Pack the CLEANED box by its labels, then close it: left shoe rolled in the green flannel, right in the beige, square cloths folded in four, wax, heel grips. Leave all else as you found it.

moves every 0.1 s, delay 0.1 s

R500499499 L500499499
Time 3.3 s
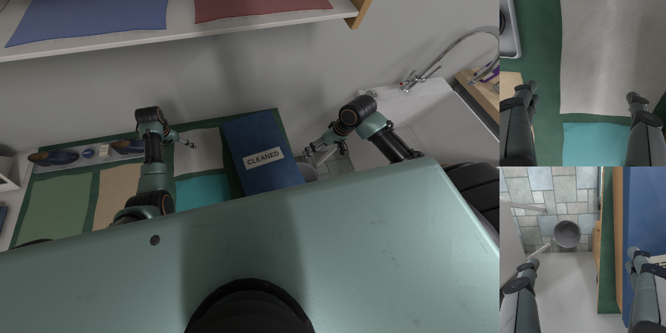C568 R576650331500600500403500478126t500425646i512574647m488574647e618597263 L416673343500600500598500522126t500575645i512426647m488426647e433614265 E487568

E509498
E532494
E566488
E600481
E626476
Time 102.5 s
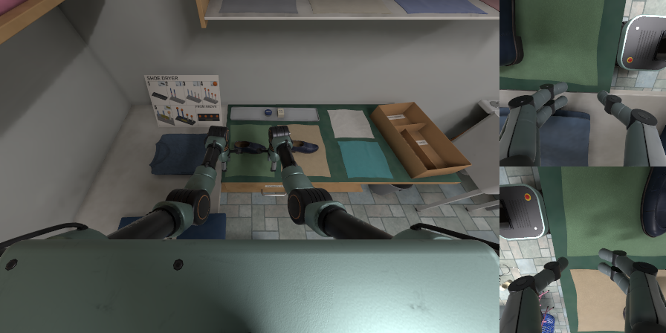C560 R529686360500600500500500600044t500470645i512531646m488530646e542610283 L471686360500600500500500400043t500530645i512470646m488470646e459610283 E500560

R490514500t500499500i500499500m500500501 L510515500
R493511499 L507512499i500499500
R495508498m500503501 L505507499
R497504498 L502503498
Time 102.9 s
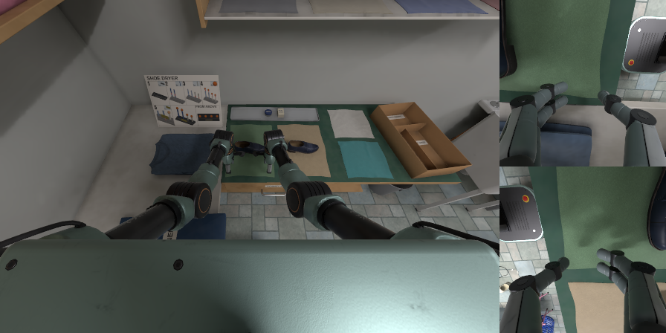C560 R525692361500600500500500600041t500471645i512529646m488529647e541607287 L474692361500600500500500400044t500531646i512470647m488470647e460607286 E500560

R499500498t500499501
hold
hold
R500500499 L500500499
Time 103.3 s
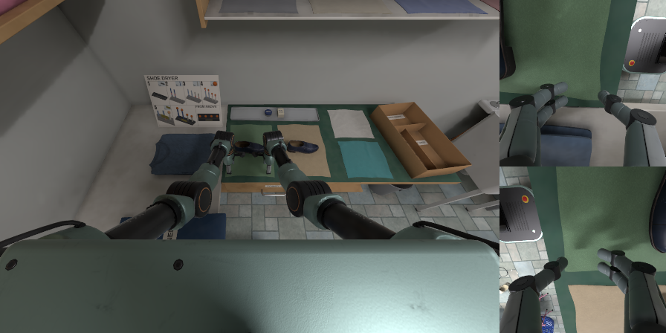C560 R525693361500600500500500600044t500469646i512529646m488530647e541606287 L475693361500600500500500400045t500531646i512470647m488470647e460607287 E500560

R501502500 L500502500
R501505500 L500505501
R502507499 L501507501
R502508500 L502508501
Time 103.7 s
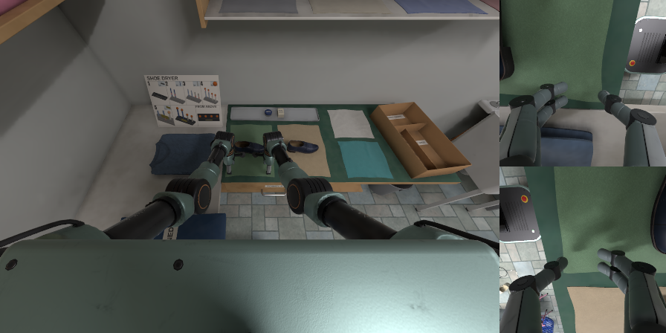C560 R525695361500600500500500600044t500469646i512529646m488530647e541605289 L475695361500600500500500400045t500531646i512470647m488470647e460606289 E500560

R502508500 L502507501
R502507499 L501506500
R501505499 L500505499
R501503499 L500503498
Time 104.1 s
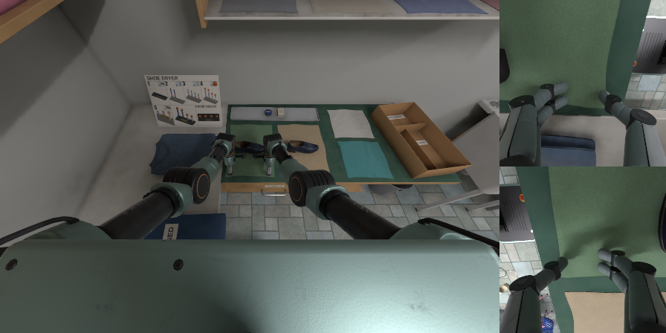C560 R525699361500600500500500600044t500469646i512529646m488530647e542602293 L475698362500600500500500400045t500531646i512470647m488470647e459600294 E500560

R500501498 L500502498e499481515
R500501497e501486513 L500501497e499484513
R500501497e501483515 L499500496e499490508
Re501491508 L499500496500499500500t500499499e499500500
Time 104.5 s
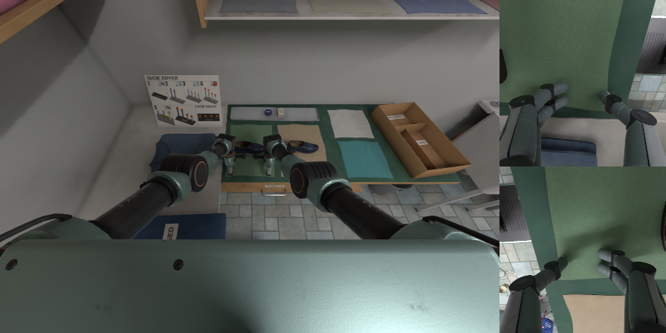C560 R525700362500600500500500600044t500469646i512529646m488530647e543598297 L475700363500600500500500400045t500532646i512470646m488470647e459594300 E500560

R501500496 L499500496e500505496
Re501506496 Le500505496
Rm500501500 Lt500499500
L499500496
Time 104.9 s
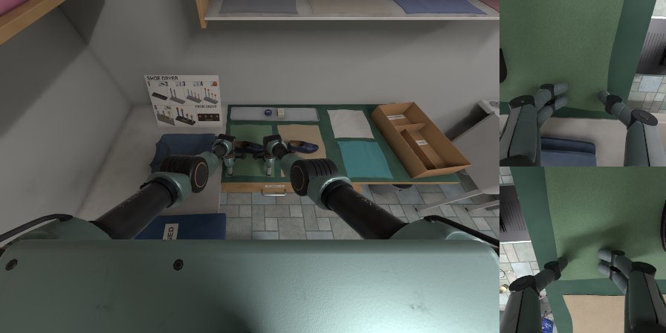C560 R525700362500600501500499600044t500469646i512529646m488529646e543596299 L475700363500600500501500400044t500531645i512470646m488470647e459594300 E500560

Rt500500499 Lm500501500
Rt500505499i500496500m500496500 Lt500496500i500504500m500504500
R501500498t500505500 L499500497500500500500t500495500i500505500m500505500e499495504
R501500499501500500500i500496500m500496500e501494505 L499500498501500500500e499491507
R500500499t500504500i500495500m500496500e500494505 L499501499t500499500i500505500m500505500e499500500
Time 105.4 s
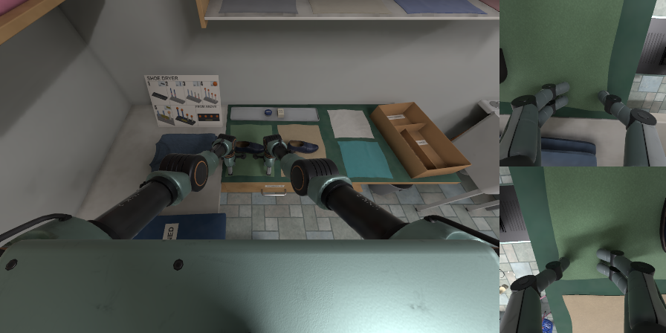C560 R525700363500600501500499600038t500473645i512528646m488528646e543596299 L476700363500600501500501400041t500531646i512473646m488471647e459594301 E500560

R500500499501500500500t500505500m500496500e500495504 L499501500502500500500i500505500m500505500e500513490
R500500501502500500500i500496500m500496500 L499501501t500501500i500505500m500505500e500513490
Rt500505500i500496500m500495500e500505496 L499501501502500500500i500505500m500505500e500505496
R501501502502500500500t500506499i500496500m500496500 L499501502502500500500i500505500m500505500e499498501
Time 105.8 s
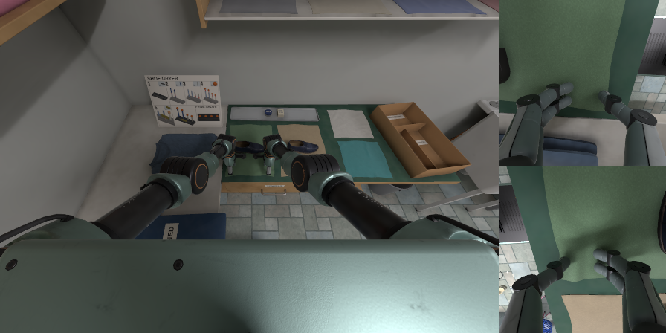C560 R525700364500600502500498600033t500473646i512523646m488524646e543594301 L475700364500600502501502400037t500532646i512479646m488477647e459595300 E500560

R501501502502500500500t500506499i500496500m500496500 L500501502502500500500t500499500i500505500m500505500e499496503
R501501503503500500500i500496500m500496500 L500502502503500500500t500499500i500505500m500505500e500499501
R500501504503500500500i500496500m500496500e500506495 L500502503t500499500i500505500m500505500e500503498
R500501504503500500500t500506500i500496500m500496500e500507495 L500502503503501500500t500499500i500505500m500505500e500504497
